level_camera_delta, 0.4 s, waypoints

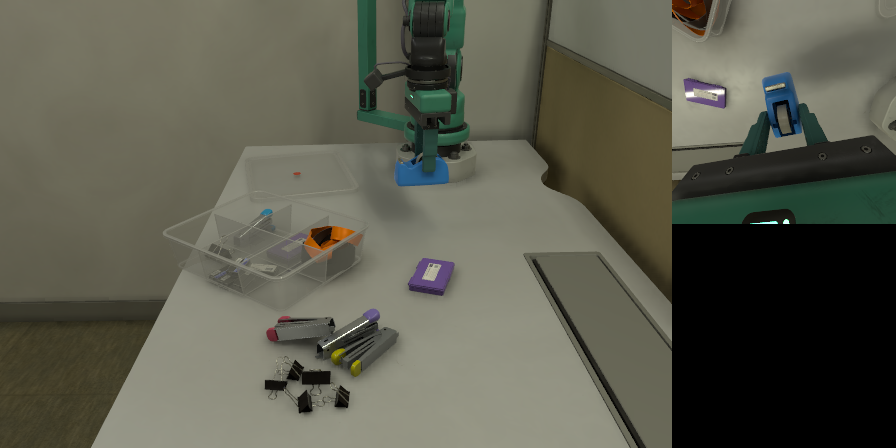R 137 329 938, 0 100 1, -12 -1 99, 41. Camera 456, -1 43 90, 100 3 0

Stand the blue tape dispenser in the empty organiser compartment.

R381496369499446500492
